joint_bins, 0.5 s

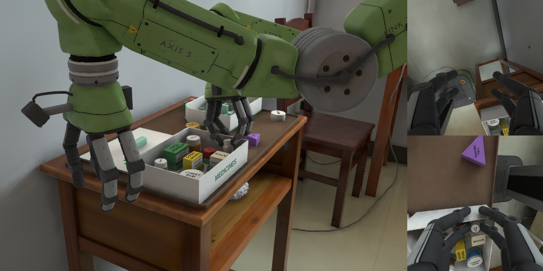R joints -23 -8 39 75 131 150 -35, 392 -11 58, -22 12 -97, -98 -2 22, 13, tips 18 -15 146, 18 14 146, -18 15 147, -18 -15 147. L joints 34 -23 66 70 120 148 -114, 390 402 129, 0 0 -100, 94 -34 0, 64, tips 18 40 147, 18 -40 147, -18 -40 146, -18 40 146. Torso joints 699. Base. Camera 30 767 405, 45 -81 -37, -87 -49 2

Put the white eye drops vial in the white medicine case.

128 130 123 129 132 122 132 52 128 123 129 128 134 128 128 136 128 128 121 129 128 128 128 128 128 128 128 129 128 128 128 128 128 128 128 128 128 128 128 128 128 128 128 128
